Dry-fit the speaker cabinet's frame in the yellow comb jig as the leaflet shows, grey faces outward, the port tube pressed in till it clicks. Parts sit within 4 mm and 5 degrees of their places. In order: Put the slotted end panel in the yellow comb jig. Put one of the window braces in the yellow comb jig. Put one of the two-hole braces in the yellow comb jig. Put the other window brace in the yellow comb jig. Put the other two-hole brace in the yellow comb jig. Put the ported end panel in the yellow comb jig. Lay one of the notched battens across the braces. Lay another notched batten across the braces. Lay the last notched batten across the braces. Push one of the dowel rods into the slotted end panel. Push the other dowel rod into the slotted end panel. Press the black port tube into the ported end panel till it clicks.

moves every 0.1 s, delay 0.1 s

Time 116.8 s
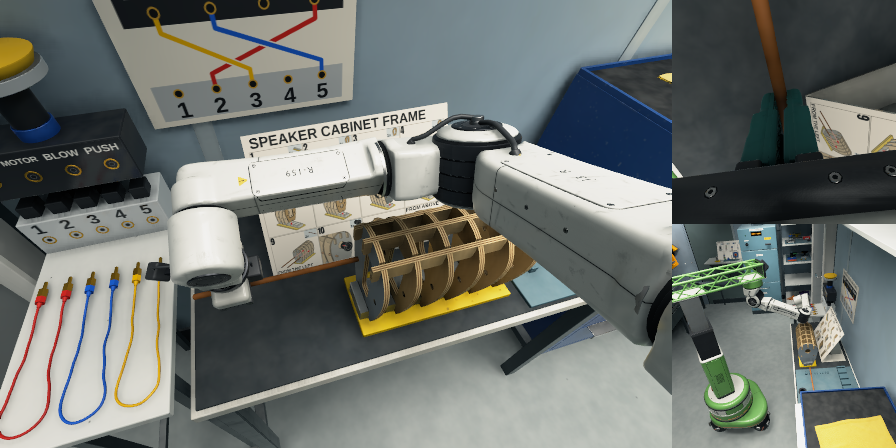C550 R458629322490594533473466590009e541565329 E456550

R530499509e532501502
R531500508
R531500508
R531499509
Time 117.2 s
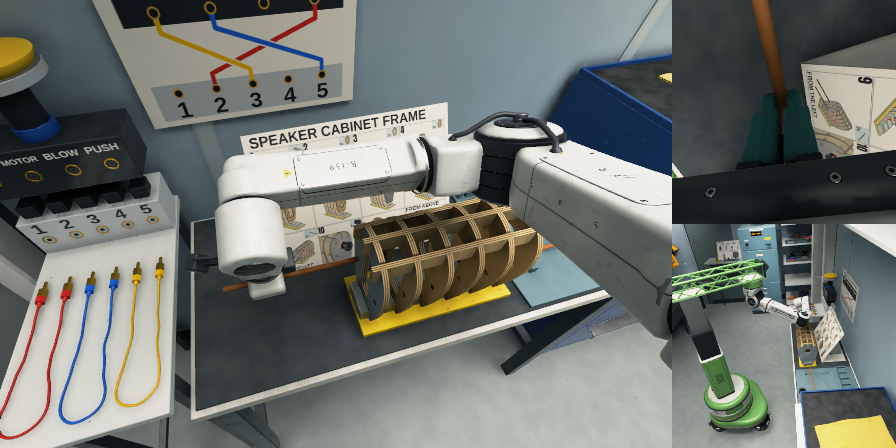C550 R471629325491594533473466590009e554565330 E456550

R531499509
R531499509
R531500509
R530499509
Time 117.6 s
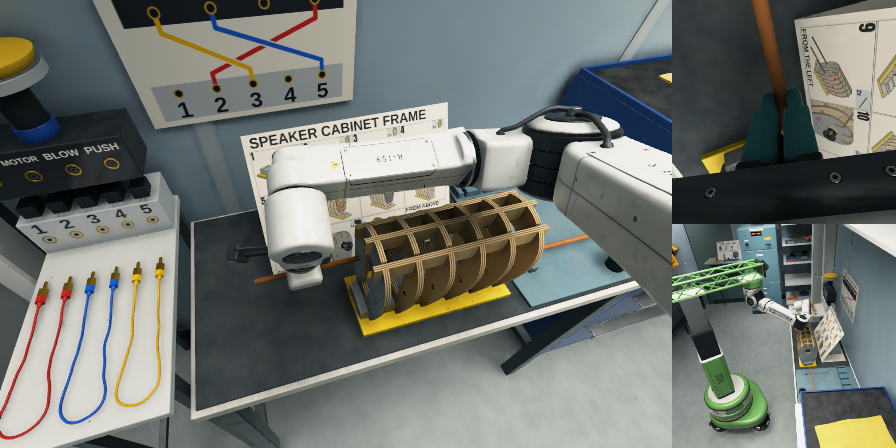C550 R484629329491594533473466590009e568563329 E456550

R523499507
R516499505
Re509501497
R503499501
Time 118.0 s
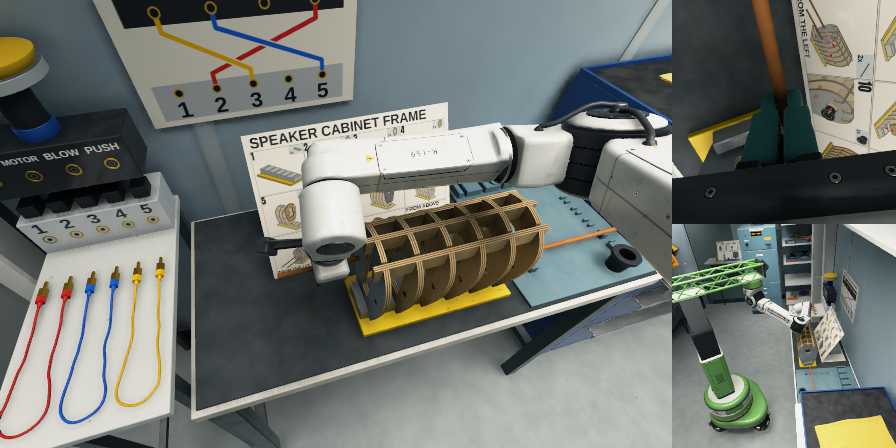C550 R493629332491594533473466590009e579561328 E456550

hold
hold
R500499500500500500511
hold
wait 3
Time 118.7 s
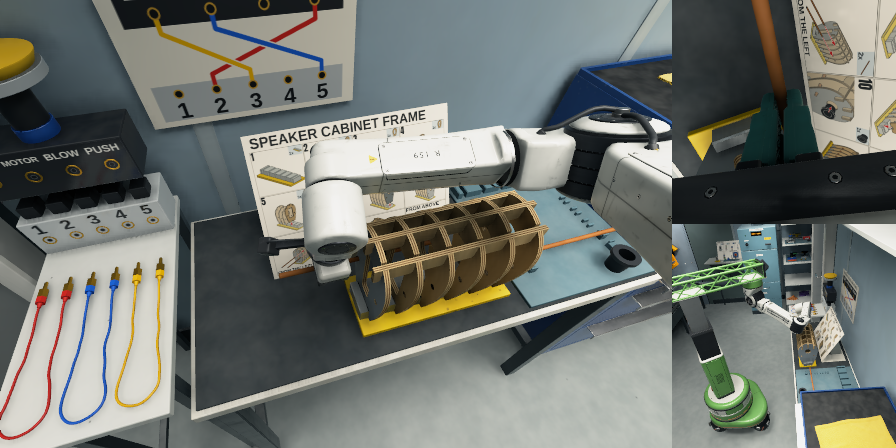C550 R493629332491594532473466590012e579562327 E456550

hold
hold
hold
R499495497
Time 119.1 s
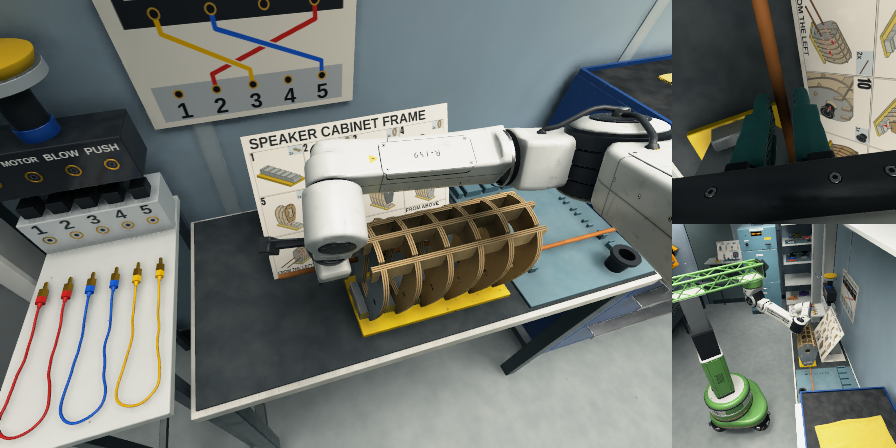C550 R493629332491594533473466590020e580562327 E456550

R497490495
R490485492501501497500
R482484489501502494500
R473491488501503489500
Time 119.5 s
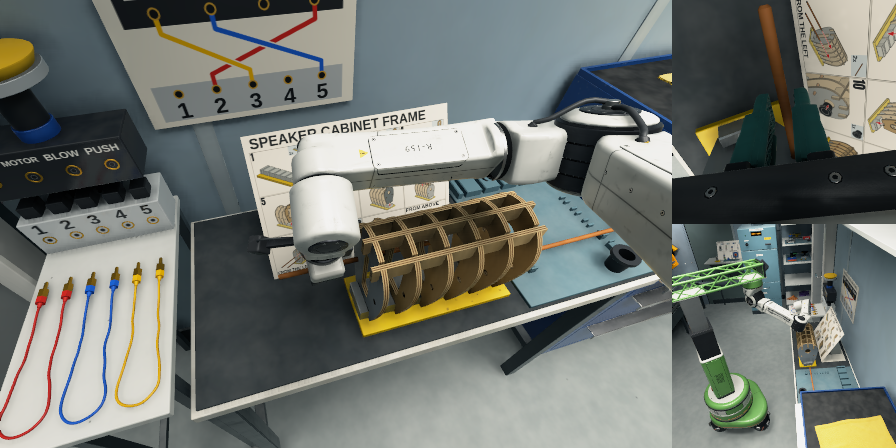C550 R490625329494594533473466590020e576560329 E456550

R467499490501504486480
R463504489501505484500
R464504489501505484500e421488498
R465504489501504484500e424477495
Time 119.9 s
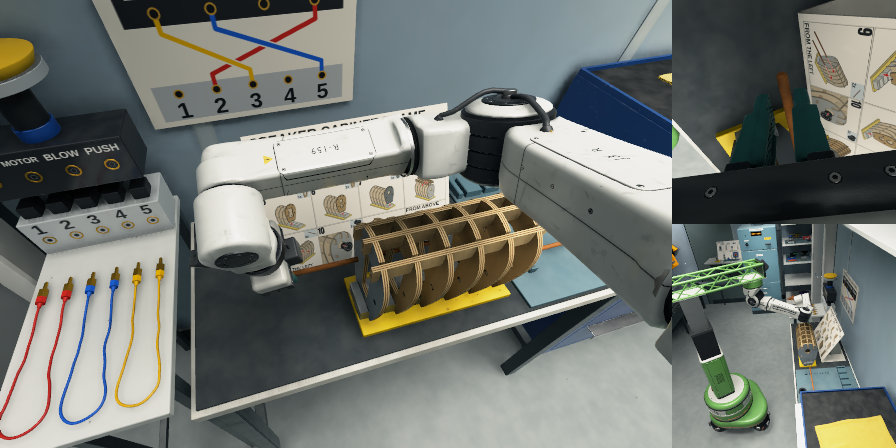C550 R476624324515593534472471592016e549559332 E456550

R469504492501504486500e432476490
R483510498501503491500e458485491
R498516504501502496500e484497495
R506516506500501498500
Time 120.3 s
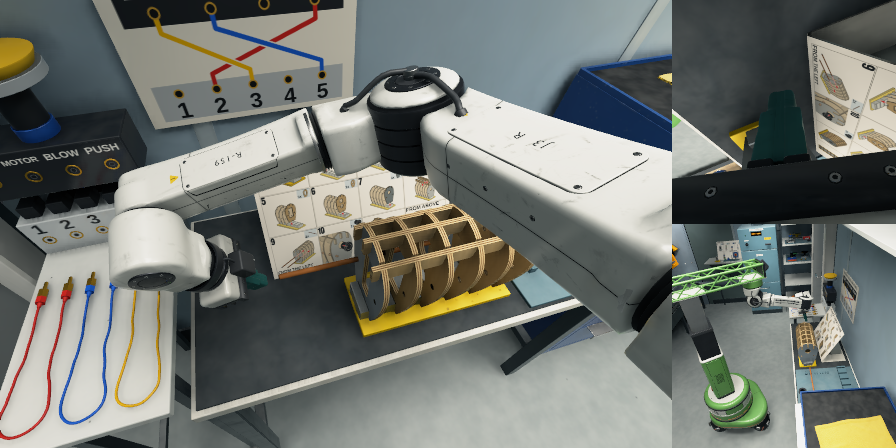C550 R466628322533588535472474592000e521550328 E456550

R506512505
R504506503
hold
hold
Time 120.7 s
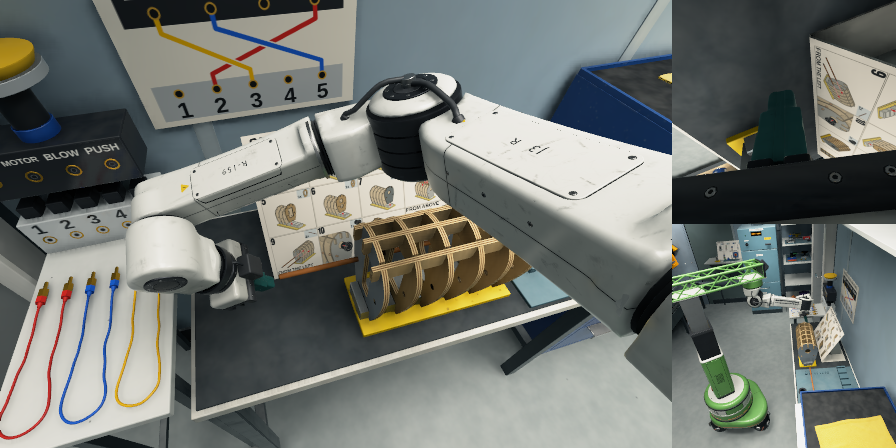C550 R468632324534587535473474593000e521552328 E456550

R505499502
R511499503
R517500505
R522500506
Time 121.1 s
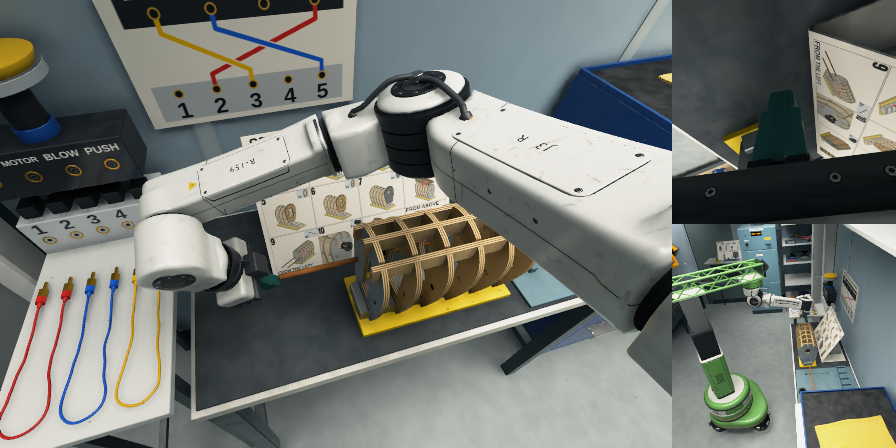C550 R471632325534587535473474593000e524552329 E456550

R528500508
R532499509
R534499510
R535500510500500500500
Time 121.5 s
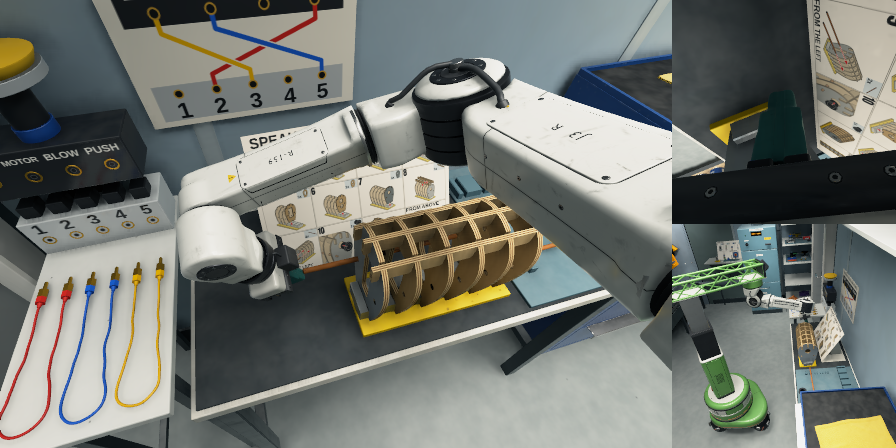C550 R483632329534587535473474593000e534550332 E456550

R535500510e536498505
R533500509e534496504
R526499507500500500500e525496502
R518499505
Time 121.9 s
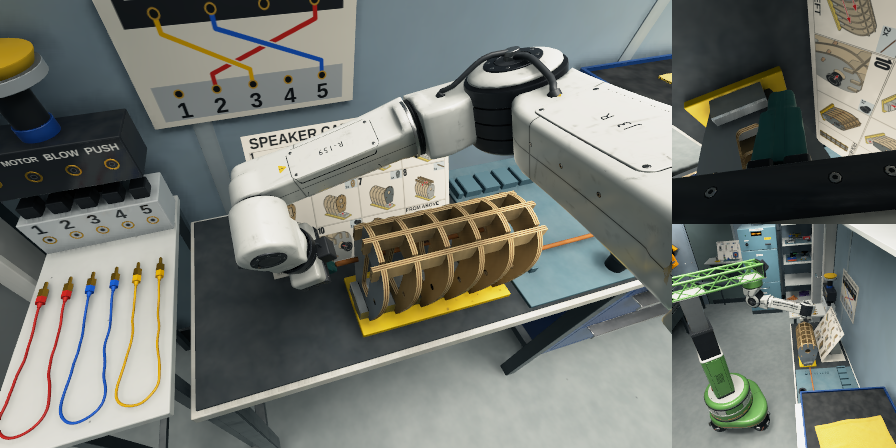C550 R498632333534588535473474593000e549548335 E456550

R512500503
R508500503
hold
R501499500
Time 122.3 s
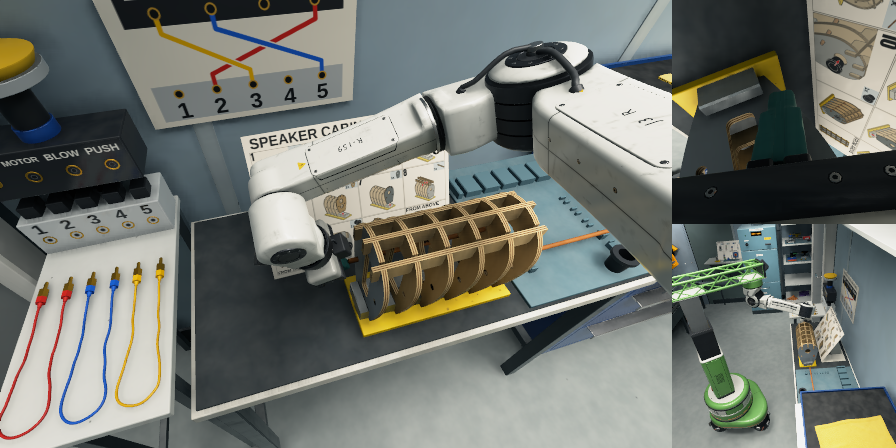C550 R502632335534587535473474593000e555547335 E456550

hold
hold
R494496498500500500522
R490490496
R492475495
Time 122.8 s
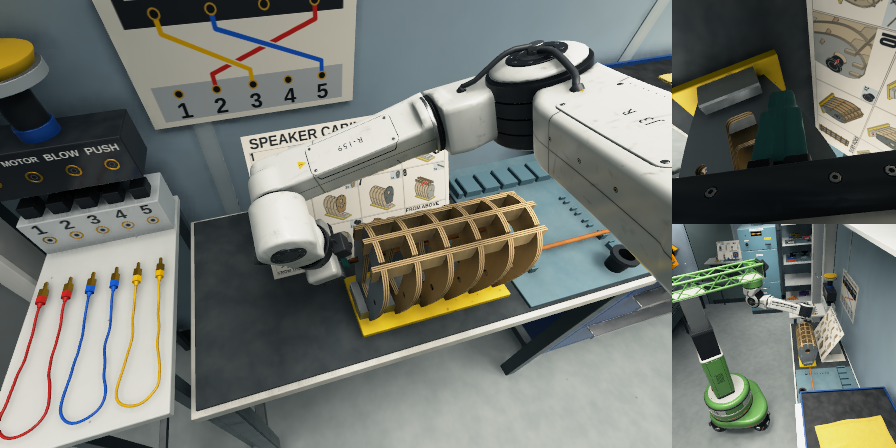C550 R501631334534587535473474593000e554547335 E456550

R497460496
R498449495e501462505
R500446495e500454504
R501445495
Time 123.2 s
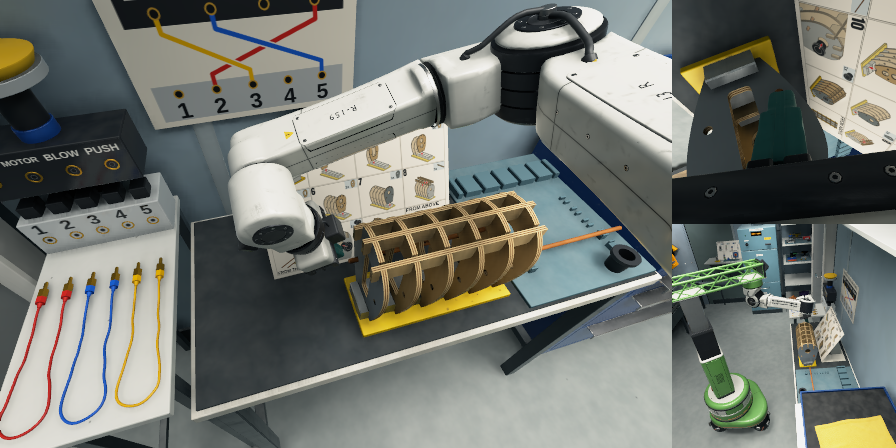C550 R499616332534588535473474593000e553537337 E456550

R505447496500500500500e504448498
R520458500499500502500e525455496
R537472505499499504500e549469493
R548488509499499505500e562483489
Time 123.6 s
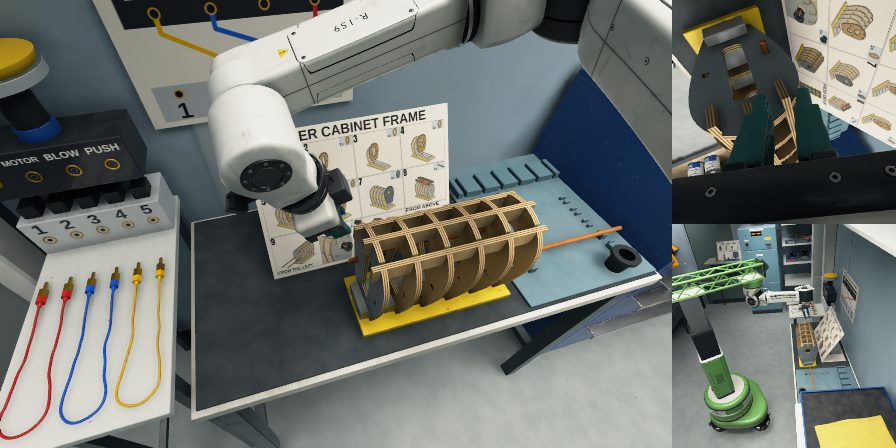C550 R503595331532588535472473592022e558516336 E456550

R551496511500499505500e566489484
R553500511500498505500e568494478
R554500511500498505500e572500471
R553500511500499505500e570502465
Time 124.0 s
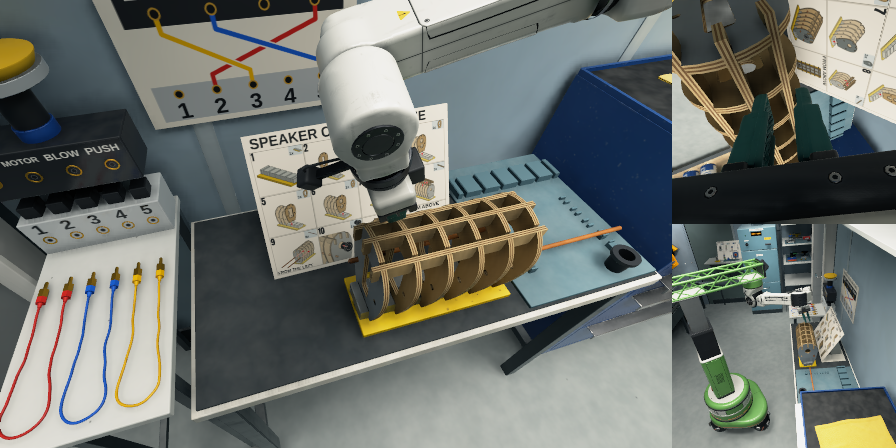C550 R524592335525590535472472592022e586511330 E456550

R553500511499499505500e567498458
R553499511500498505500e562496452
R553500511500498505500
R553500511500499505500
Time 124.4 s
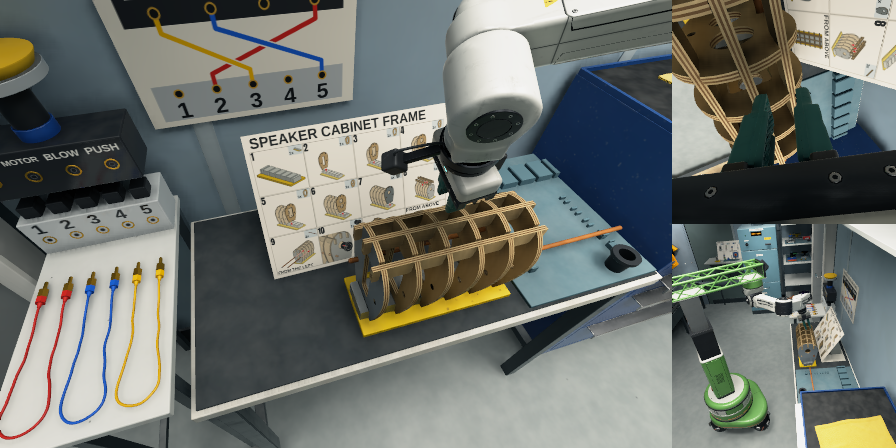C550 R547592340517592535472471592022e615510312 E456550

R554500512500499505500
R554500511500498505500
R553500511500498505500
R553500511500498505500
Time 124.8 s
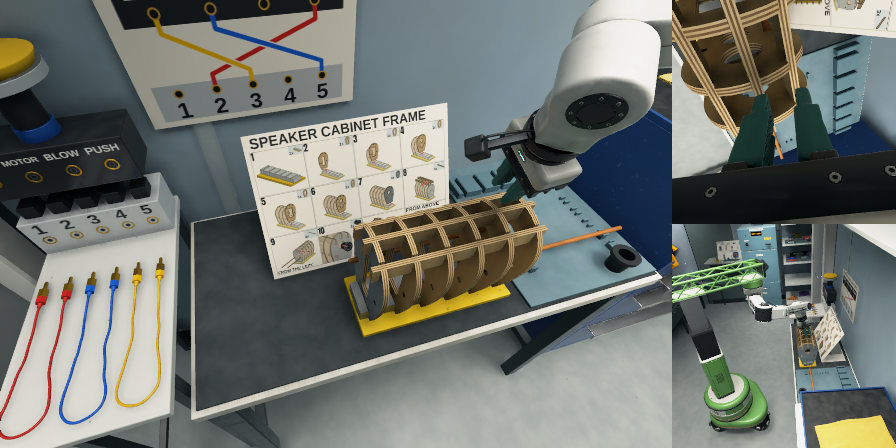C550 R570592345509593534472469591022e634510289 E456550

R553500511499499505500
R554500511500499505500
R554500511500498505500e513517463
R553502510500498505500
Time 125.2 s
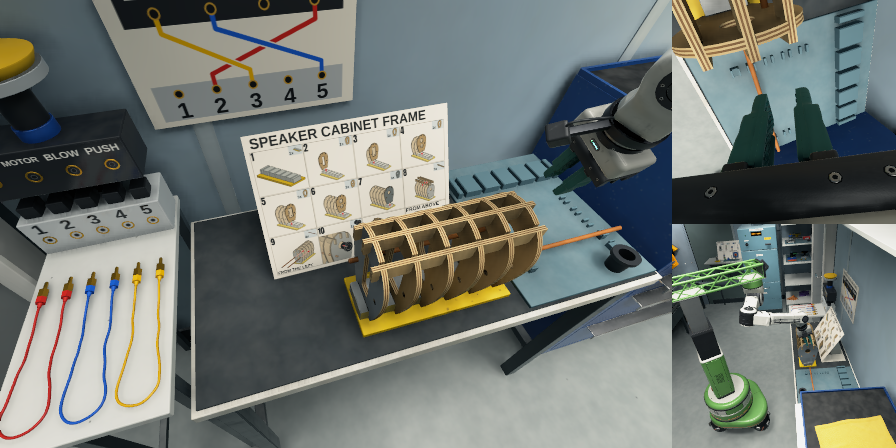C550 R593592350501594534473468591022e643513269 E456550

R551506510500498505500
R544519508500498505500
R533534506500499504500
R515546502
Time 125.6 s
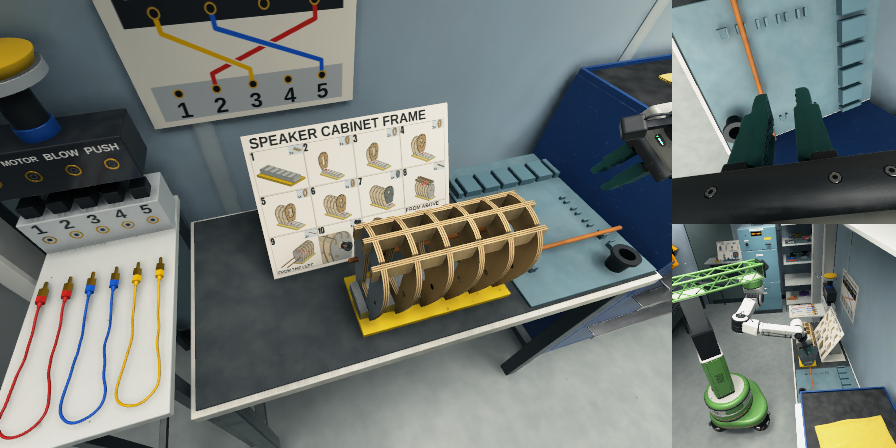C550 R614595354492594533473466590022e646523259 E456550

R499552499
R490554497500499500500
R487553496
R488550496
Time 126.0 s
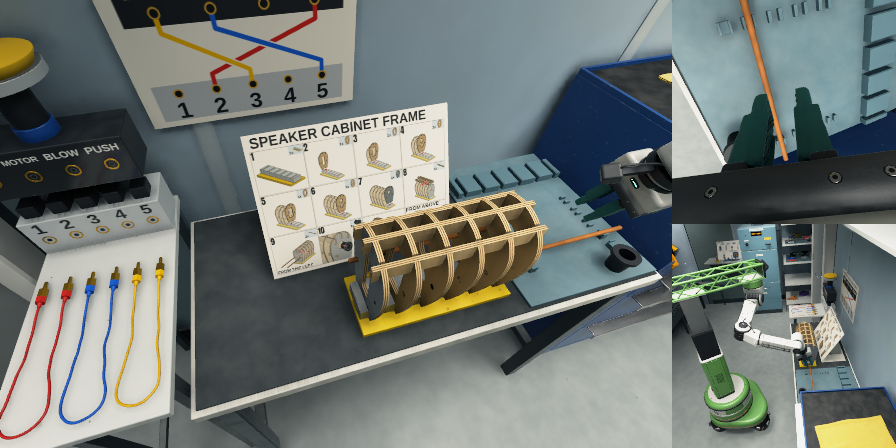C550 R616617354490594533473466590022e646537260 E456550

R488545497
R492533498
R495520498
R497509499
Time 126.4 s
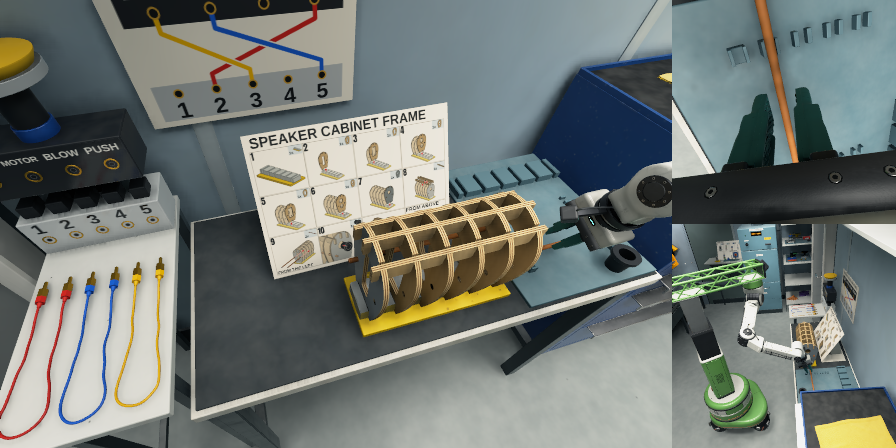C550 R612636353490594533473466590022e643547263 E456550

R499503500
hold
hold
R500505501
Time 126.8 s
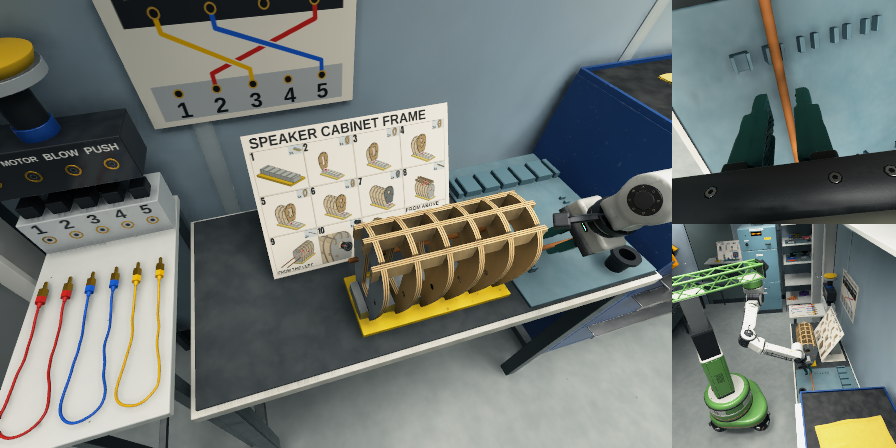C550 R611638353490594533473466590022e643549263 E456550

R499511503e497510502
R498518506e494516507
R498522507
R498520506
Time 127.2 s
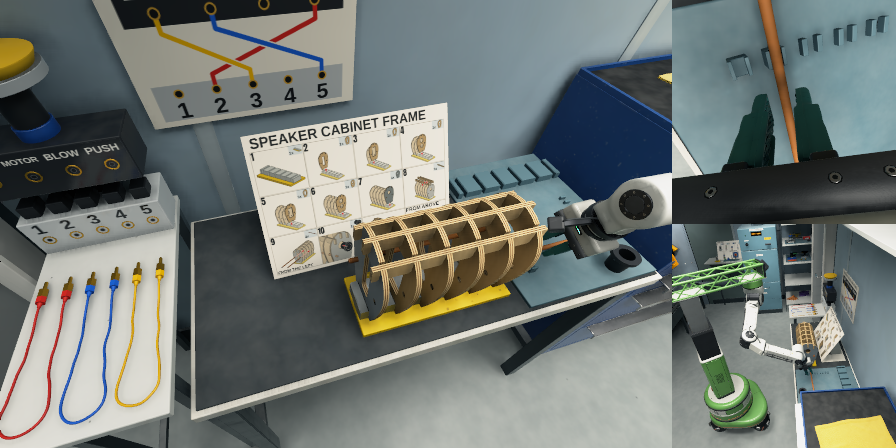C550 R611643354490594533473466590022e642553265 E456550

R498515504
R499508502
hold
hold
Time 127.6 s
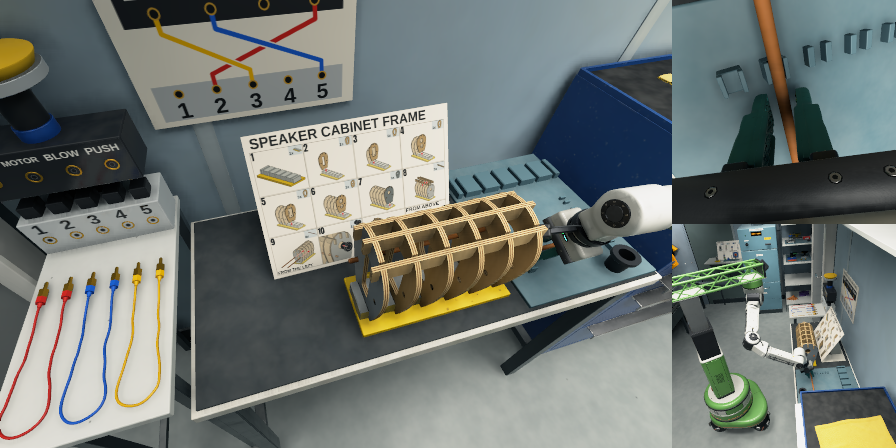C550 R610650356490594533473466590022e640557267 E456550

R500499500500501500478
hold
hold
hold
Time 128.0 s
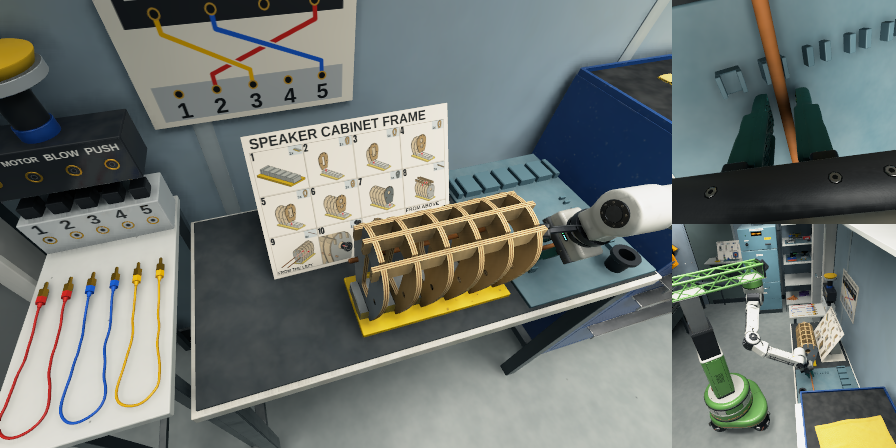C550 R610650356490594533474466590020e640557267 E456550

hold
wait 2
R500500499500500500500
hold
hold
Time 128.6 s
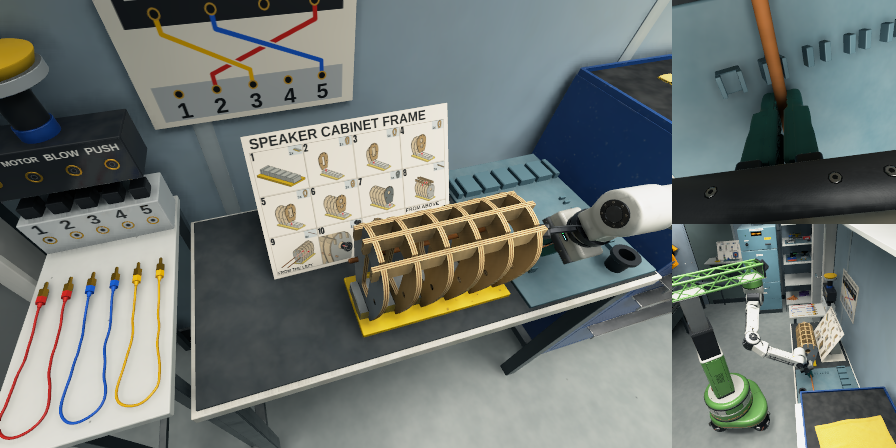C550 R610650356490594533473465590009e640557267 E456550

R500494500
R500485500
R501472500
R502465497
R505465486
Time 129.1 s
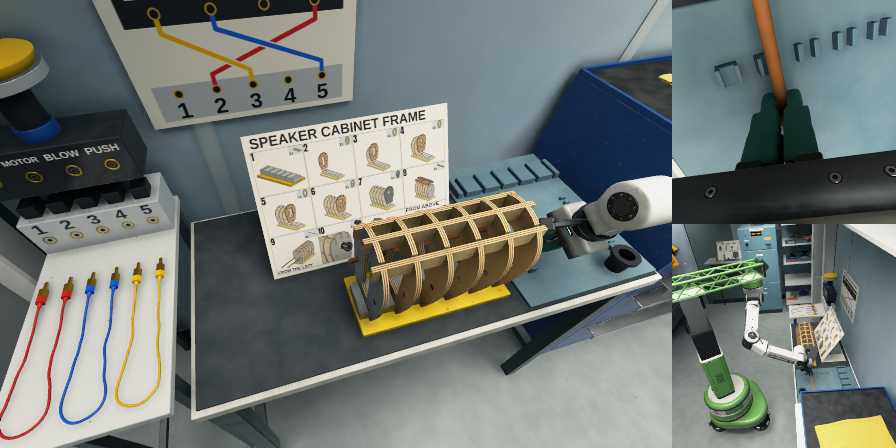C550 R610644356490594533473466590009e641553267 E456550

R508471472
R511482460e509486459
R511491453e506492453
R502496452
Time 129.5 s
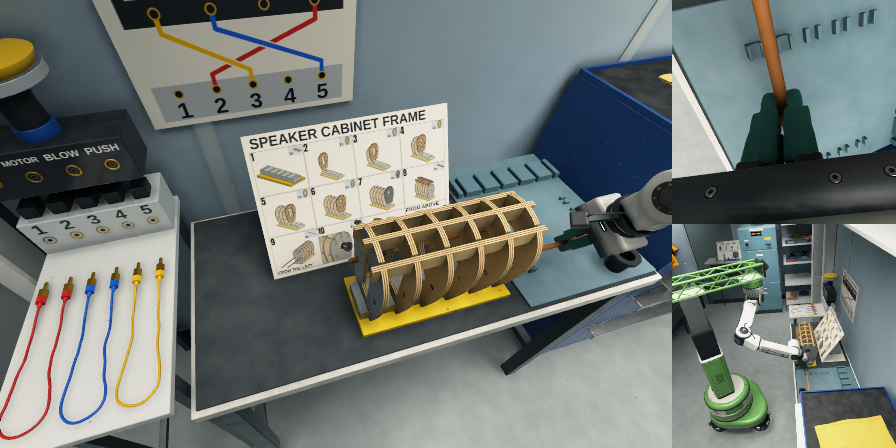C550 R613631346491594533473466590009e645544255 E456550

R490497456
R471499467
R456499479e499505498
R449500485e498513507
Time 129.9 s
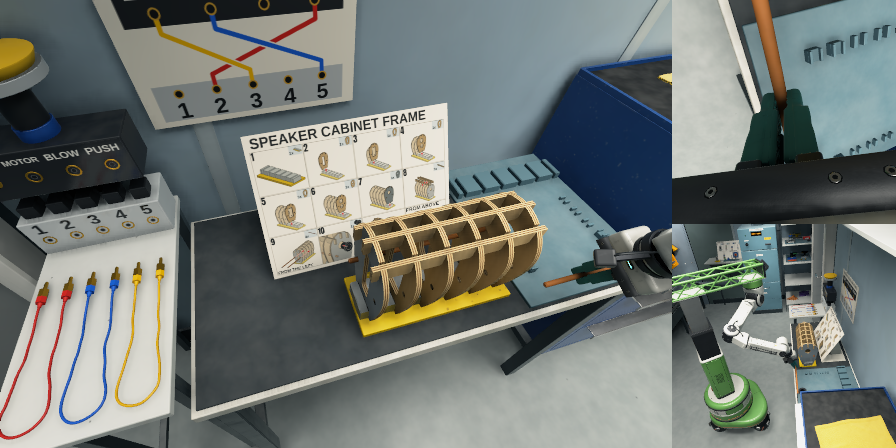C550 R609630327490594533474465590009e646541240 E456550

R448500486e497518511
R448500485e496521513
R448500485e495524516
R449499486e493528519
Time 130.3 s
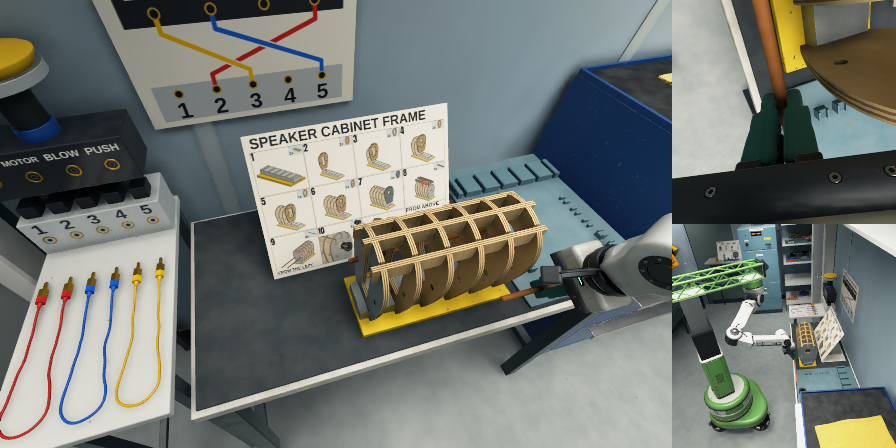C550 R587630320490594533474466590009e645548243 E456550

R449499486e490532523
R448500485e487534527
R448500485e482537530
R448500485e477540532
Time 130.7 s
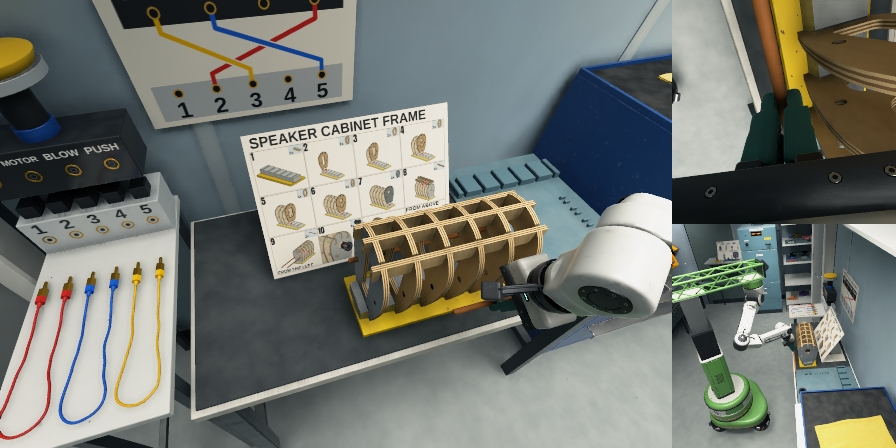C550 R565630314490594533474466590009e641561253 E456550

R449500485e472542534
R449500485e466543535
R448499485e460543534
R448499485499500500500e456535541
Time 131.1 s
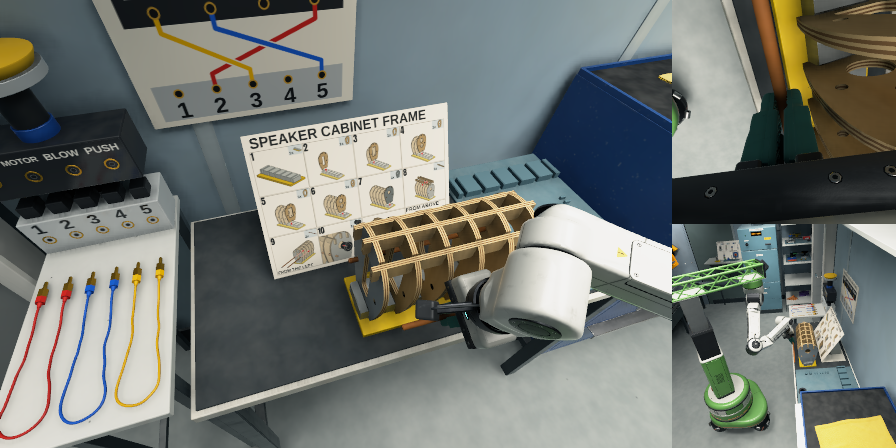C550 R543630308490594533473466590009e629579267 E456550

R449500485e453522554
R449500485e449512561
R448500485e442508559
R449500484e437504553
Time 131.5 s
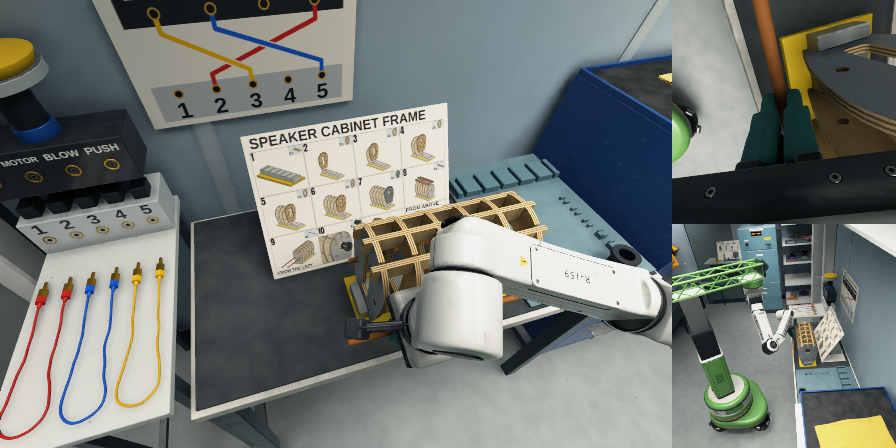C550 R521630301491594532474466590009e608590288 E456550

R449500484e433501547
R449500485e430496542
R449500485e429491536
R449500485e428486530
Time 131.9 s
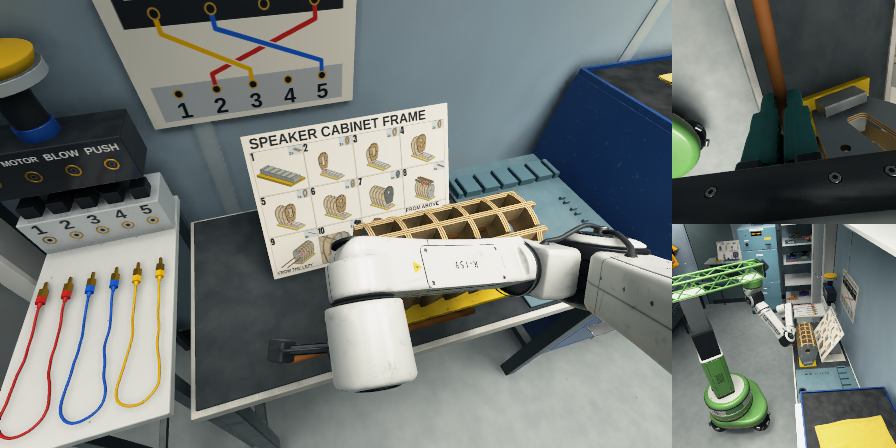C550 R499630295491594533474466590009e579590309 E456550

R448500484e428481524
R448500485e429476519
R449499486e432471515
R451499490e437467511
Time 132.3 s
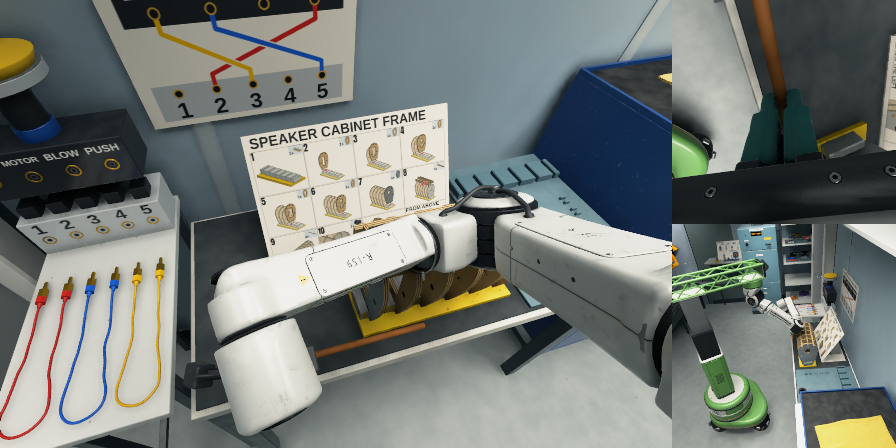C550 R477631288491594533474466590009e548583319 E456550

R456500498e447463509
R471500516e475465512
R488499531
R499499531
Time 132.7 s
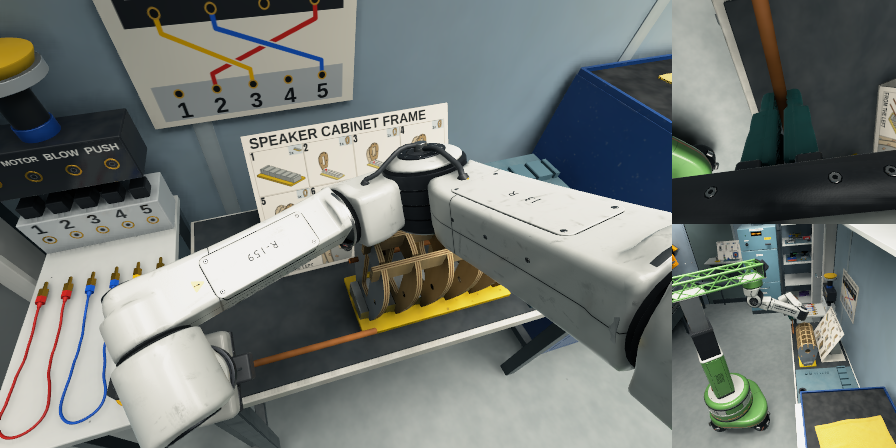C550 R459630288491594534474465590009e527568324 E456550

R501500521
R501500510
hold
hold
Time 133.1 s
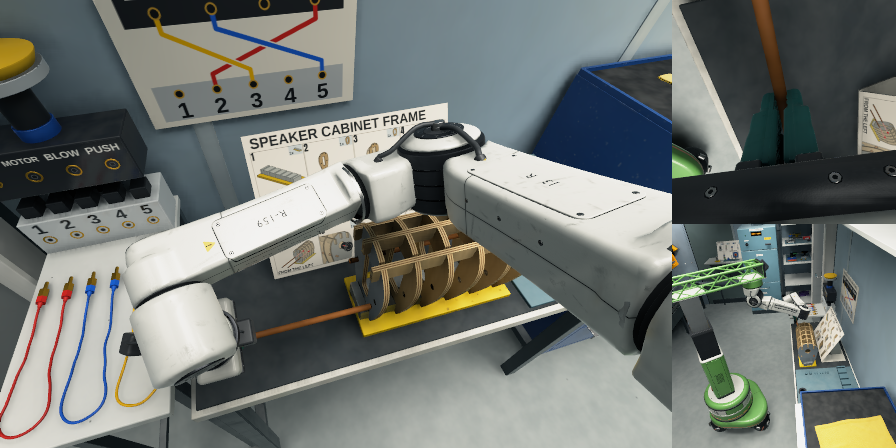C550 R459630297490594533474466590009e531565326 E456550

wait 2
R501499501
R503498502
R504497503
R505497502
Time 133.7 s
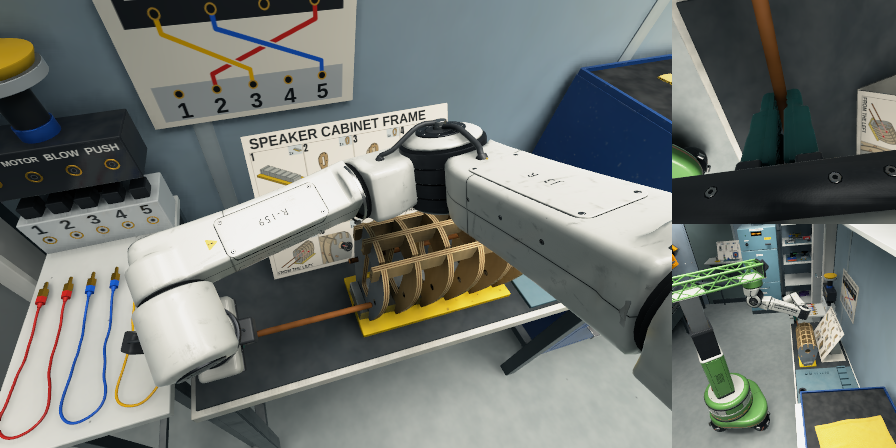C550 R459630298490594533474466590009e532565327 E456550

R505499502
R506500501
R504500501
hold
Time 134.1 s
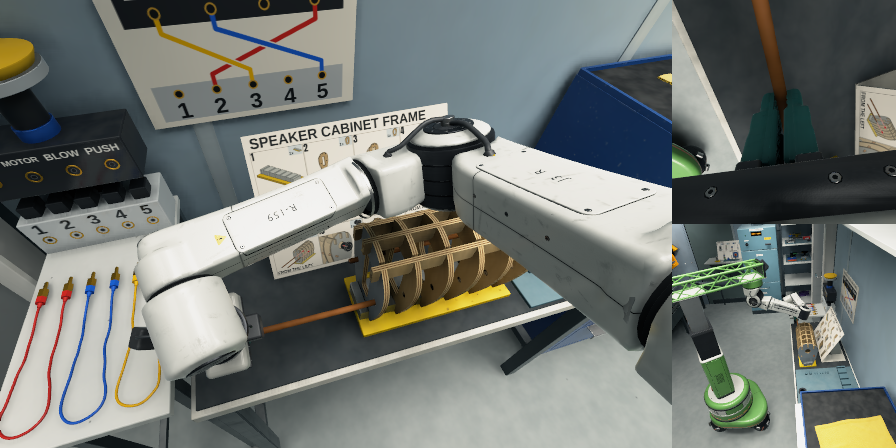C550 R461630299490594533473466590009e534564328 E456550

hold
R505499501
R512499503
R520499506
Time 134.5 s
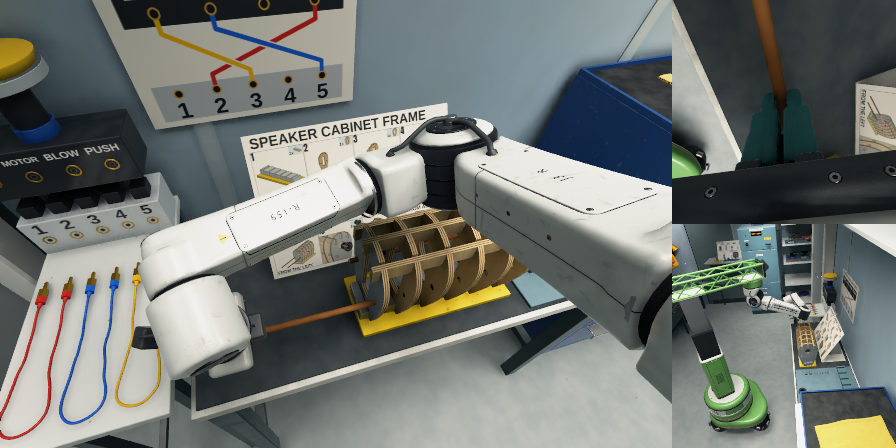C550 R462630299490594533474466590009e535564328 E456550

R526500508
R530500508
R531499509
R531499509
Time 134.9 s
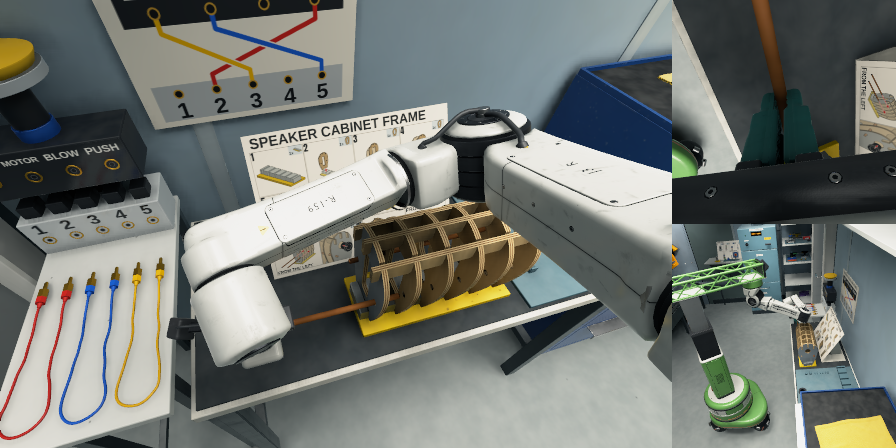C550 R473630302490594533474466590009e546563330 E456550

R531500509
R531500509e535496500
R531499509
R531499508
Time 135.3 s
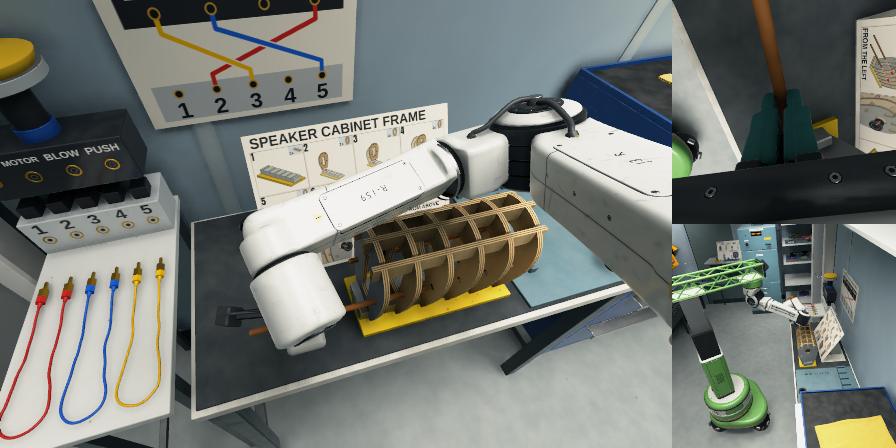C550 R486629306490594533474466590009e561560331 E456550

R530500508
R523500507
R515499504
R507499502
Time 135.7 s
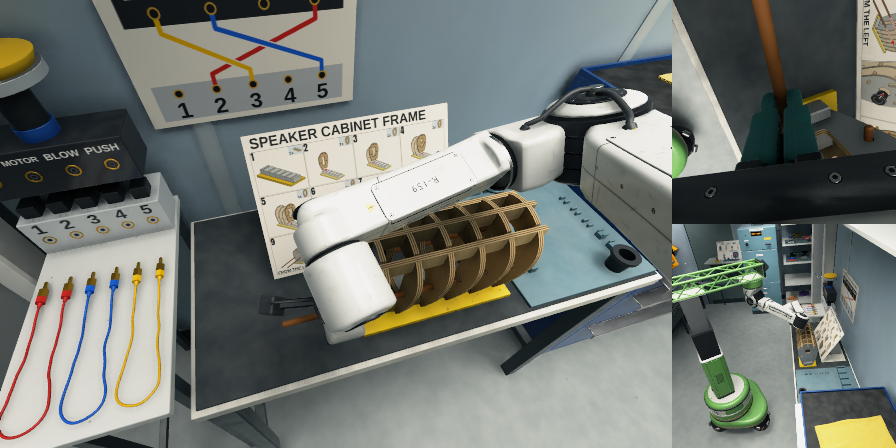C550 R498629310490594533474466590009e574556331 E456550

hold
hold
R501499500500500499511
hold
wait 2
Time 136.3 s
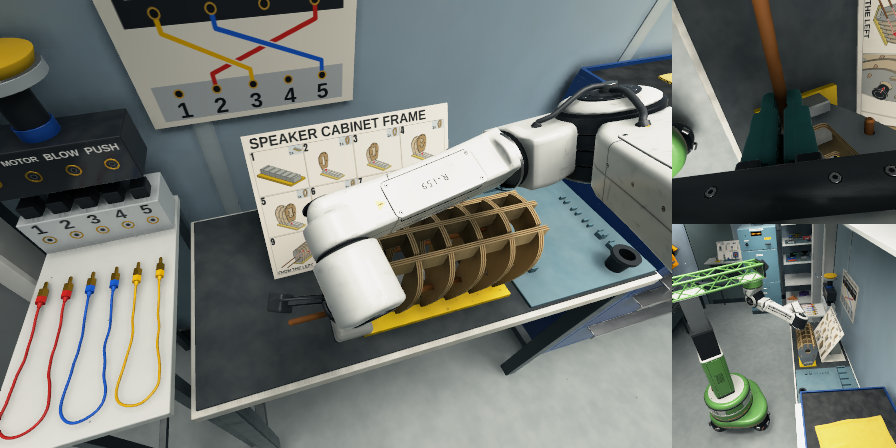C550 R500629310490594532473466590009e576555330 E456550

hold
hold
hold
hold
